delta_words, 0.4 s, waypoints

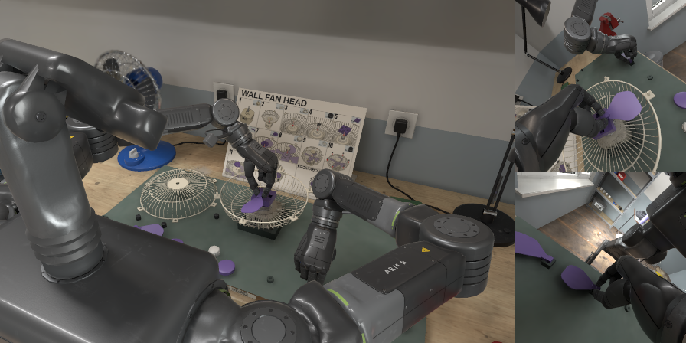R 132 666 547, -2 100 -5, -40 -5 -91, 0, tips 15 38 124, 16 57 125, 7 45 63, -10 43 56, -22 42 51. L 6 575 774, 1 100 -7, -92 4 40, 0, tips 15 -37 124, 16 -57 125, 7 -45 63, -10 -42 56, -22 -42 51. Base. Camera 714, 0 55 83, 100 1 0

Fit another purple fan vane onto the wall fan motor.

R left 10 up 50 away 20 tipaway 1 cw 15t501514495i502486494m500500500r500500500l500500501 L down 4 tipaway 0 open 1t501493498i501507497r501501501l500500500 B500500500
